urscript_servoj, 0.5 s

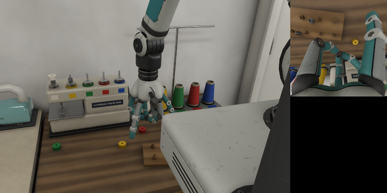R joints -19 32 122 -1 27 -10, 472 144 119, 0 -1 -100, 87 50 0, 12, tips 0 -14 132, 96 -31 142, 8 12 132, -8 11 132, -94 -31 143. Torso joints 748. Base. Camera -156 340 524, 86 -26 -44, -28 -96 2
servoj([-0.3384, 0.5520, 2.1238, -0.0136, 0.4649, -0.1676])
rq_move(235)
set_thumb([0.000, -0.014, 0.132])
set_index([0.096, -0.031, 0.142])
set_middle([0.008, 0.012, 0.132])
set_ring([-0.008, 0.011, 0.132])
set_little([-0.094, -0.031, 0.143])
set_torso([0.748])
set_base([0.000, 0.000, 0.0000])

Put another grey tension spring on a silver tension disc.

servoj([-0.4029, 0.6090, 1.7958, 0.0049, 0.7339, -0.1667])
rq_move(255)
set_thumb([0.000, -0.009, 0.129])
set_index([0.090, -0.029, 0.145])
set_middle([0.006, 0.008, 0.129])
set_ring([-0.005, 0.007, 0.130])
set_little([-0.089, -0.029, 0.144])
set_base([0.000, 0.000, -0.0001])
